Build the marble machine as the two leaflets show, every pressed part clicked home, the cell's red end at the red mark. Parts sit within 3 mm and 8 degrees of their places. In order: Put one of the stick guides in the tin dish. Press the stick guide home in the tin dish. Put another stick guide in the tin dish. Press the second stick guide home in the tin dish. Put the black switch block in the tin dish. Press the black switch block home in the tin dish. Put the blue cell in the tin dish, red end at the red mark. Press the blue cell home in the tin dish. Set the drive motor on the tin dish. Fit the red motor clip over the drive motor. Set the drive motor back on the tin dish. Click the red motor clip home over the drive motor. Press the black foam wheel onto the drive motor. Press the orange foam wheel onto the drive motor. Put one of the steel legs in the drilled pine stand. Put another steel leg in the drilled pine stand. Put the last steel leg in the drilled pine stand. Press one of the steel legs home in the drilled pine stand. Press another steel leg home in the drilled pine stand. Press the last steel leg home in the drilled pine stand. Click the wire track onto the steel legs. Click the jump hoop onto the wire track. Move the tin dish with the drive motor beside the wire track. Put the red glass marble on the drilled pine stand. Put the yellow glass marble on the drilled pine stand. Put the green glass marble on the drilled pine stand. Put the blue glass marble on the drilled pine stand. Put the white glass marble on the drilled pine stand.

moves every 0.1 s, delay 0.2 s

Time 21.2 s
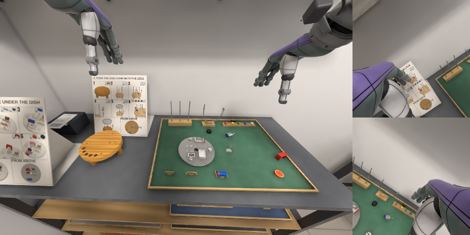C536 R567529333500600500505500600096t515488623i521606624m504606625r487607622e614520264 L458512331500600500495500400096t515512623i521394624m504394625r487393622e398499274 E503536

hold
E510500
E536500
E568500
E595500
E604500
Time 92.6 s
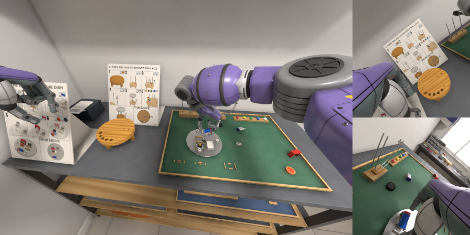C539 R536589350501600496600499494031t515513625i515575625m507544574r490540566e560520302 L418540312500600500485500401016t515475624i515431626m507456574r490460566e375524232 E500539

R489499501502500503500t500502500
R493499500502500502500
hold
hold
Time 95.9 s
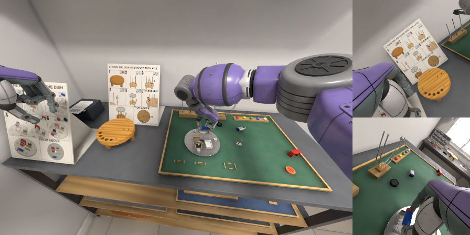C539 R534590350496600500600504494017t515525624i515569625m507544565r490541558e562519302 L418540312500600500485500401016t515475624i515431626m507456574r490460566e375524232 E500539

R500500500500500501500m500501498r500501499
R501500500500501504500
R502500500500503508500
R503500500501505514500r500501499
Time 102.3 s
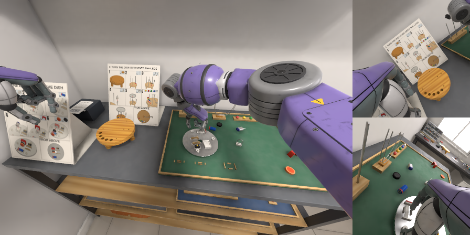C539 R523589352496600501598504483027t515518624i515576625m506544574r490540566e549522303 L418540312500600500485500401016t515475624i515431626m507456574r490460566e375524232 E500539

hold
R500503501
R499506501
R499508500
R500509500
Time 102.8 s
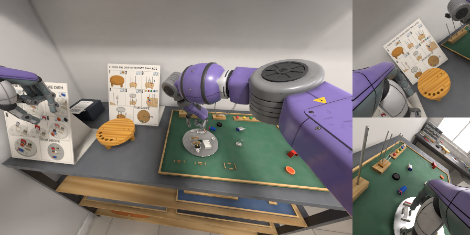C539 R523590352496600501598504483027t515518624i515576625m506544574r490540566e548523303 L418540312500600500485500401016t515475624i515431626m507456574r490460566e375524232 E500539

R501509500
R501508500
hold
hold
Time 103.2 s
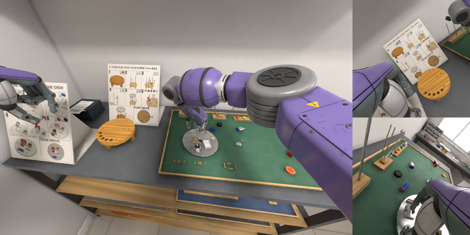C539 R523593352496600501598504483027t515518624i515576625m506544574r490540566e548525303 L418540312500600500485500401016t515475624i515431626m507456574r490460566e375524232 E500539

hold
R500502500
R500504500
hold
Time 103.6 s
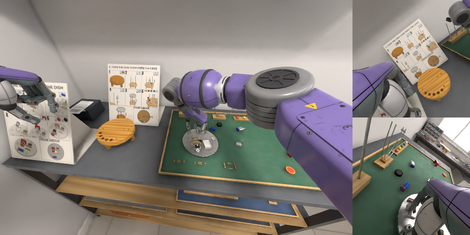C539 R524594352496600501598504483027t515518624i515575625m506544574r490540566e548525303 L418540312500600500485500401016t515475624i515431626m507456574r490460566e375524232 E500539

R499503500
hold
hold
R500497500
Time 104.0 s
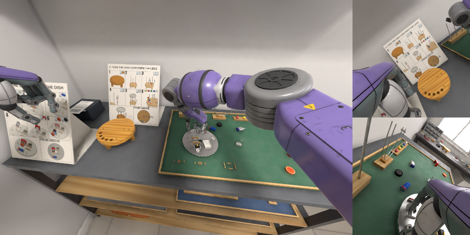C539 R523594352497600501598503483027t515518624i515576625m506544574r490540566e548525303 L418540312500600500485500401016t515475624i515431626m507456574r490460566e375524232 E500539

R500490500i500499501
R500485500
R500486500i500499500
R500491500
